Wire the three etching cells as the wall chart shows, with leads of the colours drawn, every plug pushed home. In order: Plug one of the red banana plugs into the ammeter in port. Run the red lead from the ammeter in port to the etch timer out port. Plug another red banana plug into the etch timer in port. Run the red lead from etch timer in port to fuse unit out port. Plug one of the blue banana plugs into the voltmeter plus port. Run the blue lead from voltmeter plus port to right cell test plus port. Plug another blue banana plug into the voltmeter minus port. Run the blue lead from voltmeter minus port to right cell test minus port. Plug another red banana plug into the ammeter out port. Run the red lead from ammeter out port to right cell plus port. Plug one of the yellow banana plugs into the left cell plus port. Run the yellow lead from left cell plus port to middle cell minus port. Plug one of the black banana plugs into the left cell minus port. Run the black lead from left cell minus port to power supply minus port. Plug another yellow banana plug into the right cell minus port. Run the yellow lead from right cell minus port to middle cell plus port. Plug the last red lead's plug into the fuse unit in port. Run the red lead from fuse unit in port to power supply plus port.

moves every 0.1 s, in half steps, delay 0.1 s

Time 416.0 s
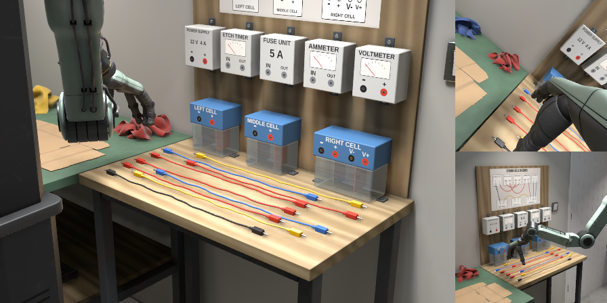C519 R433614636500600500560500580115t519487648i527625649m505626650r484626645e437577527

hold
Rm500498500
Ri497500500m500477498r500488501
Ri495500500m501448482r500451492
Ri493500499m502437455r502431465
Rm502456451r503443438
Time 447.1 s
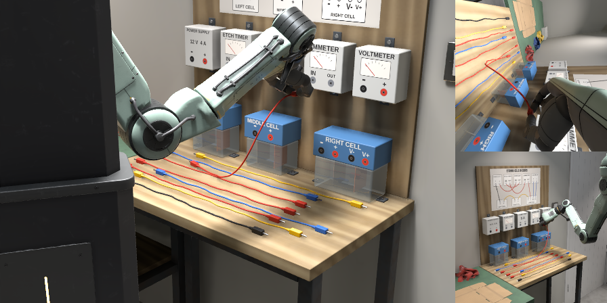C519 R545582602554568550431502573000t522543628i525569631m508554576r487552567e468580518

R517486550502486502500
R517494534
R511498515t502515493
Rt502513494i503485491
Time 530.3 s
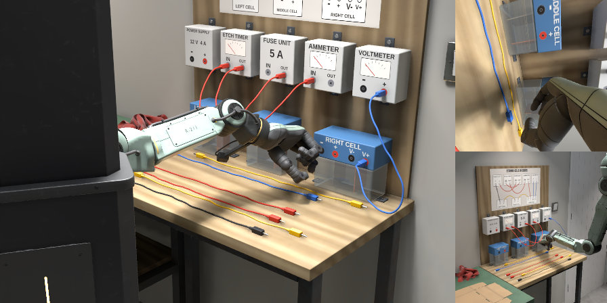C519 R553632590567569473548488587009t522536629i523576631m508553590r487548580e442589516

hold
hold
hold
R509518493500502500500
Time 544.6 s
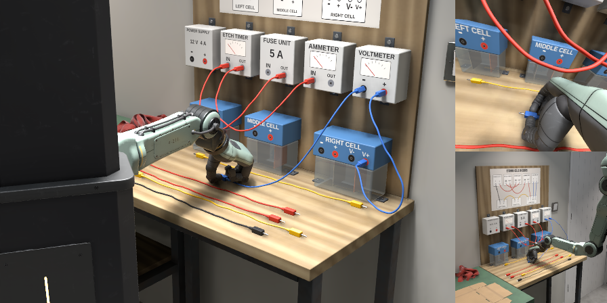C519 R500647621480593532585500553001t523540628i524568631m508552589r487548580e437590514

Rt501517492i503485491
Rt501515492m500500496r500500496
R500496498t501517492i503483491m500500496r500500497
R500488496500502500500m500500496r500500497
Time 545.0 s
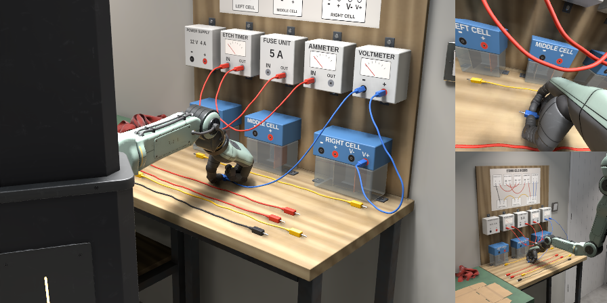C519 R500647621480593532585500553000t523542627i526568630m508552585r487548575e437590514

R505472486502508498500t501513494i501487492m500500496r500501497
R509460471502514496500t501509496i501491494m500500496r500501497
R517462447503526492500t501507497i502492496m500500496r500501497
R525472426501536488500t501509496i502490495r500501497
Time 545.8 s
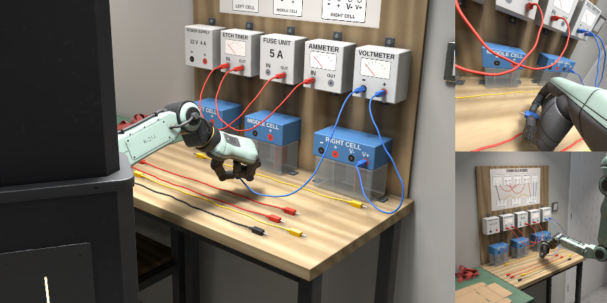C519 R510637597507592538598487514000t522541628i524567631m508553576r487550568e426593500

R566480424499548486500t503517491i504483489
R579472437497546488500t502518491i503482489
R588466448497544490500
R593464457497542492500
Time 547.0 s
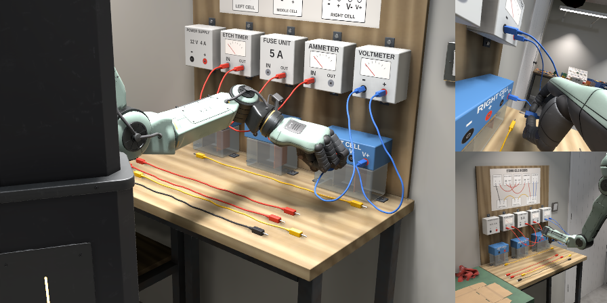C519 R565623578553585507566464434000t522542628i524567631m508554576r487552568e452584527

R525498527500504498500
R516500520t503514494i503486492r499500499
R509500511t502509496i502490494m500501499
Rt502508497
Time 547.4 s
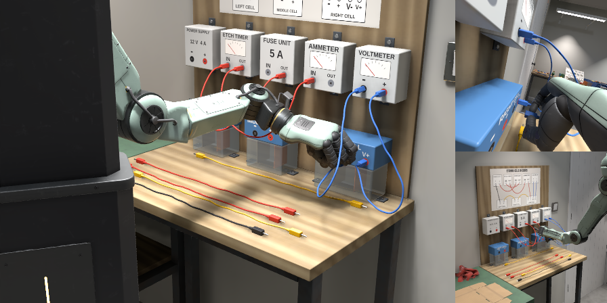C519 R570623583554584505563463432000t523542629i525567631m508554576r486552567e459578535

hold
hold
hold
hold
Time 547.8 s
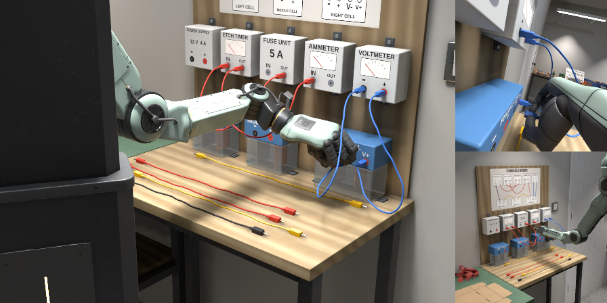C519 R570623583554584505563463432001t523541629i524567631m508555575r486552567e459578535

R500498502
R504496502
R506496505498500500500
R507498507
R505498509
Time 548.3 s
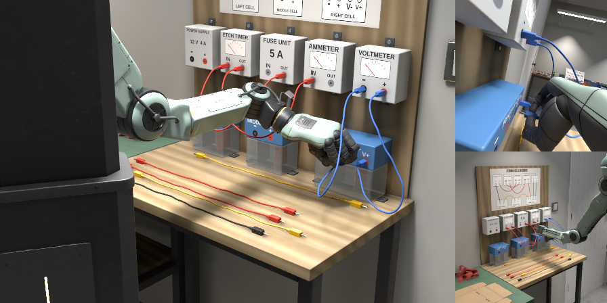C519 R571622584554584504563463432001t523541629i524567631m508555575r486552567e460578536

R505500507
R506500505
R506500505
R504500504
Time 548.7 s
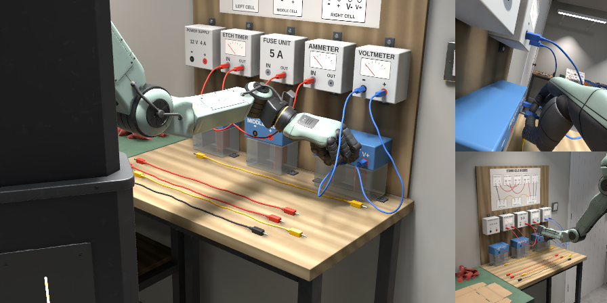C519 R572622586554584504563462432001t523541629i524567631m508555575r486552567e462576538

R503500506
R505498507
R505498507t501509496m500499501
R505500507t501511495i502489494
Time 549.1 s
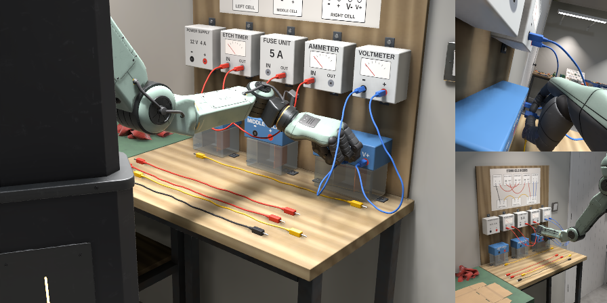C519 R573622587554584504563463432001t523541629i524567631m508555575r486552567e463575539

Rt502513494i503487493
Rt502515493i503485491
R502500504t503516492i503483490
Rt502517491i501482488
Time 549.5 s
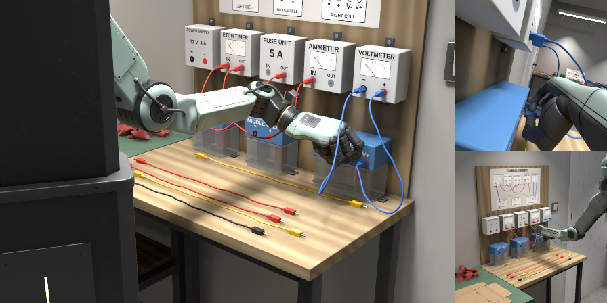C519 R574622587554584504563463432000t523542629i527567631m508554576r486552567e463574540

Rt503518491
hold
Rt503518490
hold
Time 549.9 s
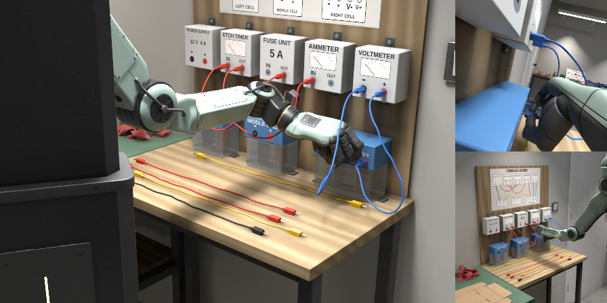C519 R574622587554584504563463432000t523542629i525567632m508554576r486552567e463574540

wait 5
R502500504
R503500506t505525485i505475482r500500501
R505500509t505527483i506474480
R507500511502500498500t505528482i506473479
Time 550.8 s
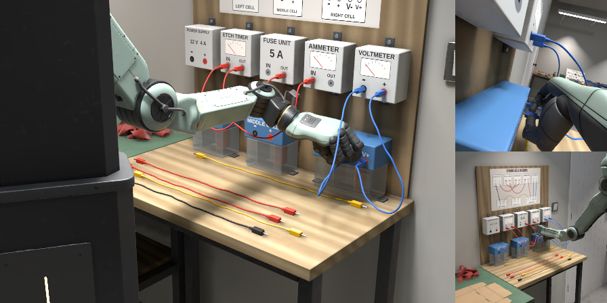C519 R574622587554584504563463432000t523542629i525567632m508554576r486552567e464574540

R509500511
R511500513
R513500515
R513500515
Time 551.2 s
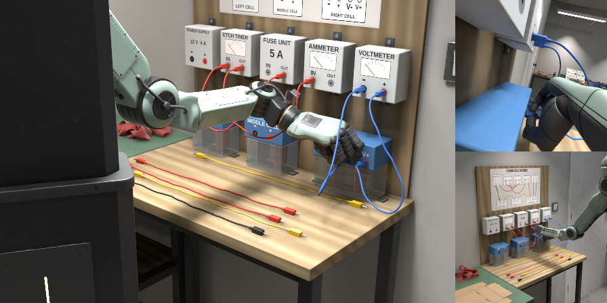C519 R575622588555583505563463432000t522542629i524568632m508554576r486552568e465573541

R513500515
R513500515
hold
hold
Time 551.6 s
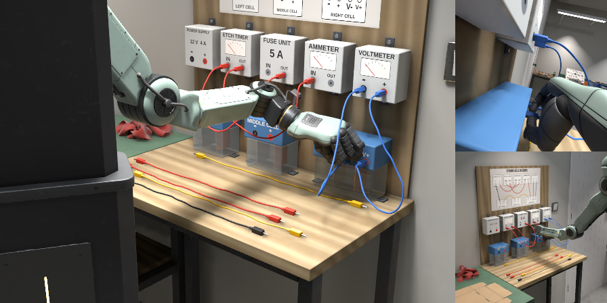C519 R575622589555583505563463432000t521542628i524568632m508554576r486552568e465572542

R509500509t504522488i505478486
R506500505t501508497i501492496
R502500502t500499500i500500499
R498500498i500501500
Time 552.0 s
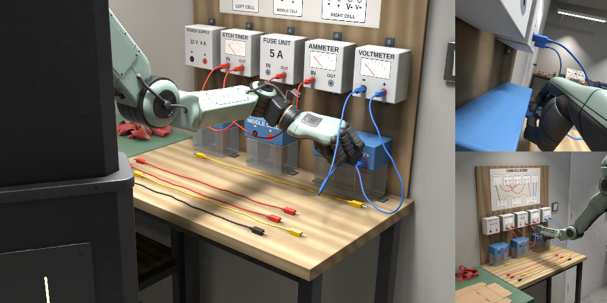C519 R575622589555583505563463432000t520542629i524568632m508554576r486552568e465573541

R489492493t501498500i500501500
R476484484498500502500i500501500
R463482472496494504500t500497499i500503499
R454486461493488505500t500494500i499508499m500499504r500499503
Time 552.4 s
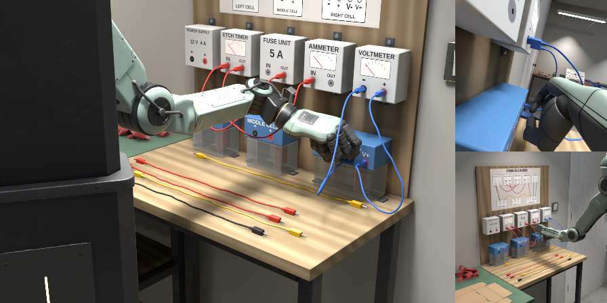C519 R571620586554584505564463433002t521540629i524570632m508554576r486552568e462576539

R451496451489484507500t501495500i499506499m500499507r500499506
R451502447487482509500t501498501m500500507r501499506
R451504449481476512500t501501500m500500507r501499506
R454502453477472512500m500500506r500498505
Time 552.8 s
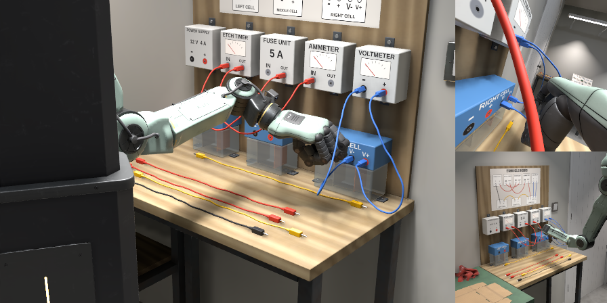C519 R560619576548588504574462445010t522536629i523576631m508553583r486550574e451585525

R461496466469470511500m500500505r500498505
R468488483463468512500
R476488500459468512500
R483492508455468510500
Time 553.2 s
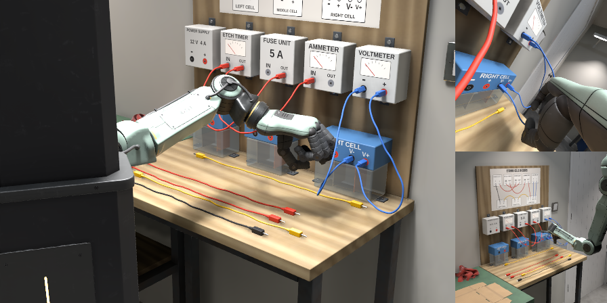C519 R551618569540591492588460475009t522537628i523577631m508553589r487548580e442589516

R486498515455468510500
R486502517457468510500
R488506517457468510500
R488508517459468510500
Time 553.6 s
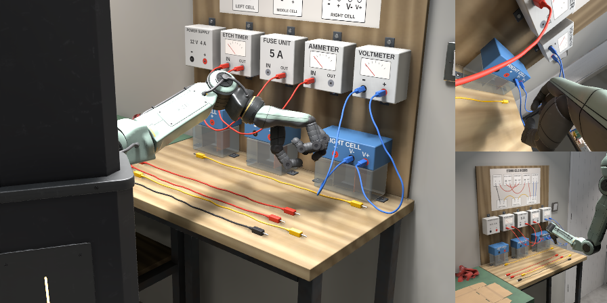C519 R549617571538589473592462507009t522537628i523577631m508553589r487548580e442589517

R486512517459466512500
R483518512458466514500
R477526508460468514500
R474536503462470514500
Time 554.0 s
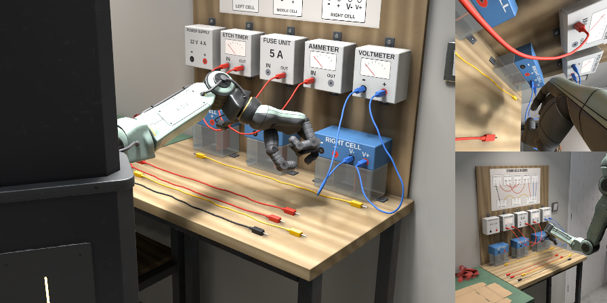C519 R545620574540579453588481544009t522537628i523577631m508553589r487548580e442589518

R470546497467474513500
R471548493475478512500
R473544491483486508500
R479534488492494503500
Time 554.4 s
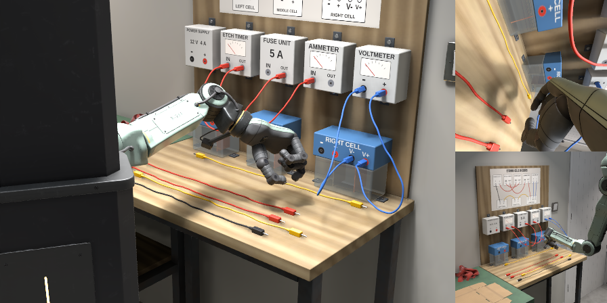C519 R539630573543570443579501562009t522537628i523577631m508553589r487548580e440590517

R489520491
R496506498
hold
hold
R507518493
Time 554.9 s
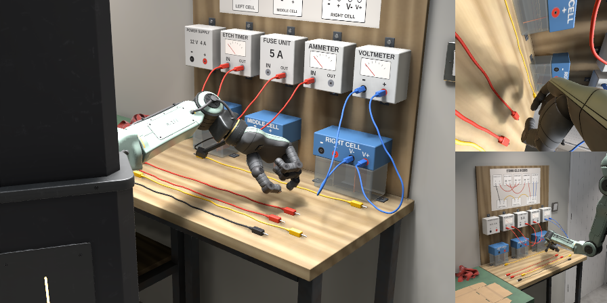C519 R537633571543569442578503563009t522537628i523577631m508553589r487548580e438590515

R512536485
R512544485
R509544491500502502500
R504536496
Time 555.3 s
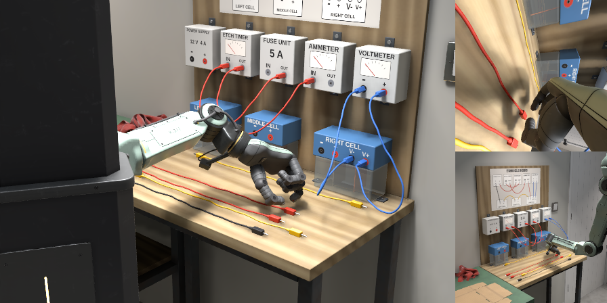C519 R539640569543569442578503562009t522537628i523577631m508553589r487548580e438590514

R500524500
R500512500
R498506500
hold
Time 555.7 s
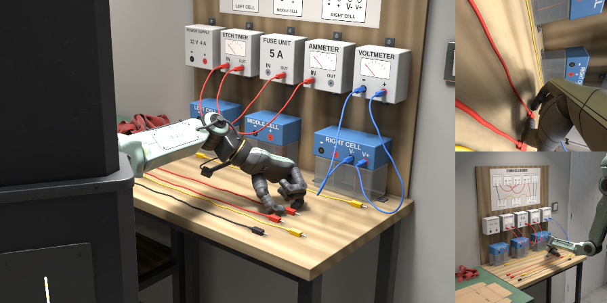C519 R539645568542570442579504562009t522537628i523576630m508553589r487548580e439590515

hold
Rt500501500i500499500
Rt500504500i500496500
hold
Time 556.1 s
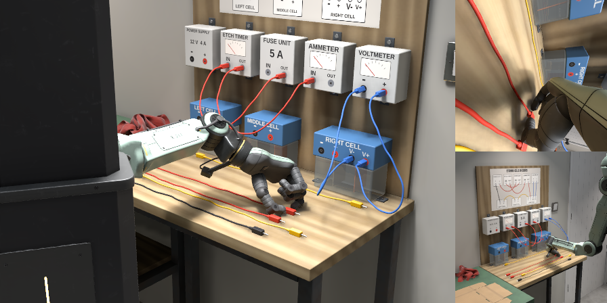C519 R539645568542570442579503562008t522537628i524576630m508553589r487548580e439590515

Ri500495500
Ri500495500
Rt500501500
Rt500502500i501495500
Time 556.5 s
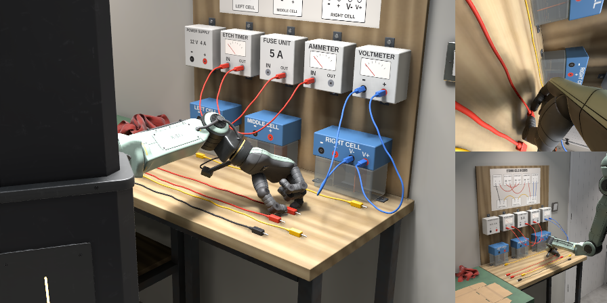C519 R539645569542570442579503562003t522540628i524573630m508553589r487548580e439590515

Rt500503500i501495500
Rt500500501i500498500
Rt501505497i501494497m500500499r500500499
Rt502512493i503488493m500500496r500500496
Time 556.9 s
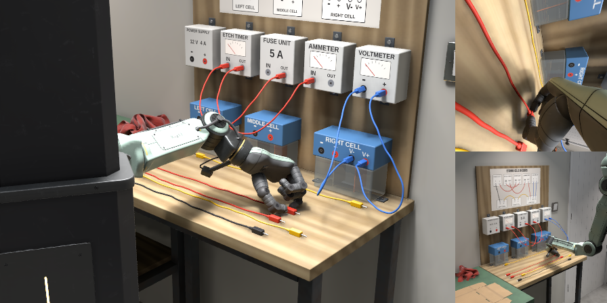C519 R539645569542570442579503562001t522541629i524571631m508553589r487548580e439590515

Rt502517490i503484490
Rt502515493m500500496r500500496
R496500498i502483491m500500496r500500497
R496490500m500500496r500500497
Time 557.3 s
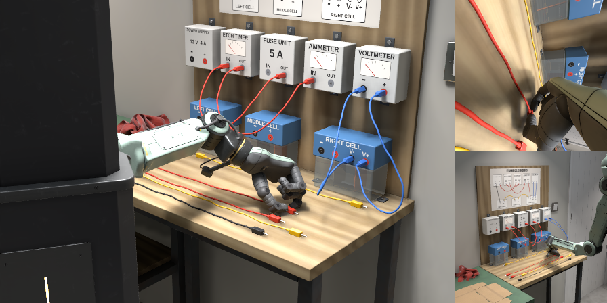C519 R539645569542570442579503562000t523544627i526570630m508553584r487548575e439590515

R500462502500494502500i502483490m500500496r500501497
R503434506502486504500t502511494i502486492m500500496r500501497
R507414513507474509500t502508496i502489494m500500497r500501497
R508406519511462511500t502511494i503487492m500500497r500501497
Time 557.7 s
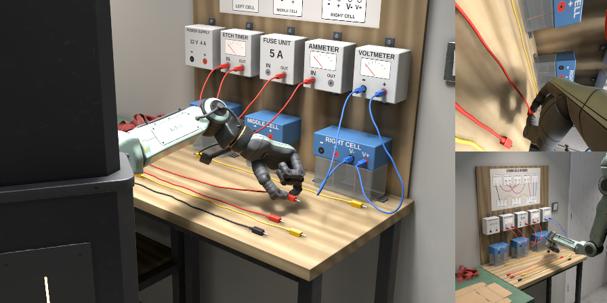C519 R540635570545572446573505568000t522544628i524570631m508553579r487549571e438590513

R510412523511456511500t502513493i503486491m500501497
R510424523511454509500t502515492i503484489r500501498
R510436521513454507500r500502499
R508446517516454506500t503516492i503482489
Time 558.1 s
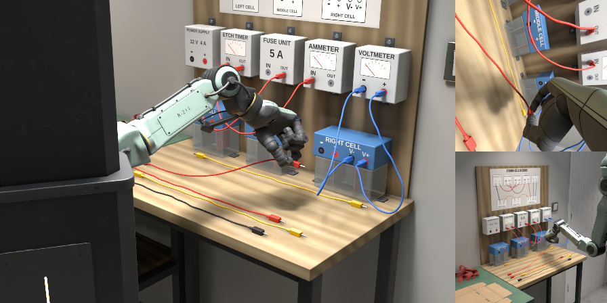C519 R542617576553579470546502589000t522543628i524569631m508554575r487551568e438591510

R509454515516454504500t503517492
R507456515518452502500
R505458515518452500500
R505460515518452498500
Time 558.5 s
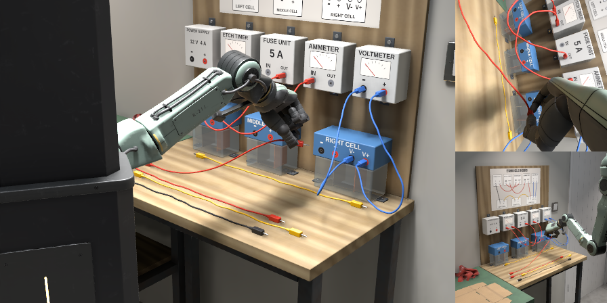C519 R543606581558582500512492599000t522543628i524569631m508554575r487552568e442591508

R506460517520452498500
R512456517520452498500
R518452520520452496500
R524450524520450496500
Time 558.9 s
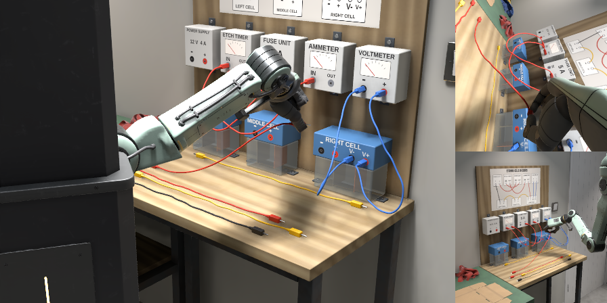C519 R545597586554578532476478594000t522543628i524569631m508554575r487552568e450589508

R527450529520450498500
R533452533520452498500
R537454536519456496500
R538460540515464495500
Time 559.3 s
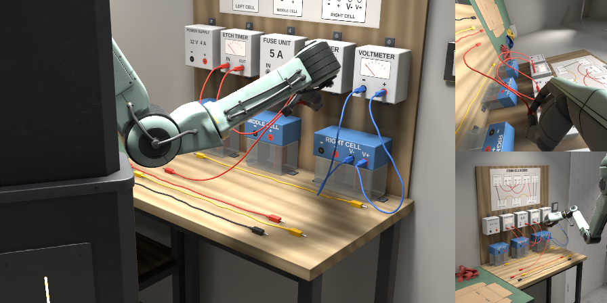C519 R551585594539568561443466575000t522543628i524569631m508554575r487552568e469581511

R536472540510474497500
R529484533506486499500t503516492i504483489
R518492522502494500500t503511495i503487492r500500499
R507498511t502508497i502489494
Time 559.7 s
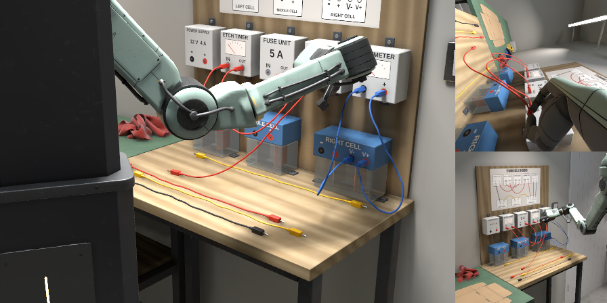C519 R557580602529563572430462561000t522543628i524569631m508554575r487552568e485570517

R500500502t502507498i502491495
hold
hold
hold
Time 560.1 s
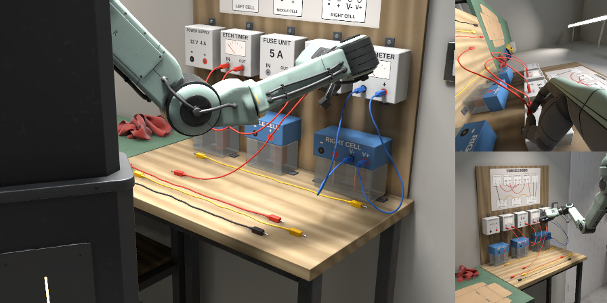C519 R558580603529563572430462561000t523543628i525569631m508554575r487552567e486568518

hold
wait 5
R504498502
R506498505498498502500
R506498505496498504500
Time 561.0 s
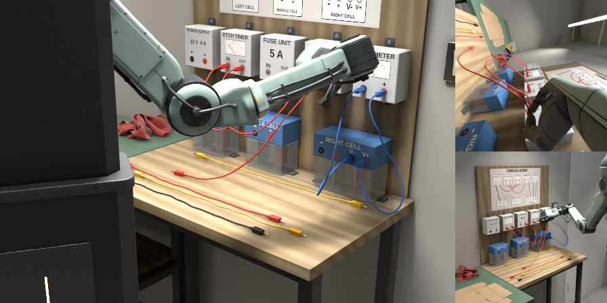C519 R558580603529563572430462561000t523543628i525569631m508554575r487552567e487568518

R506498505496498504500
R505500507
R505498507
R506500505
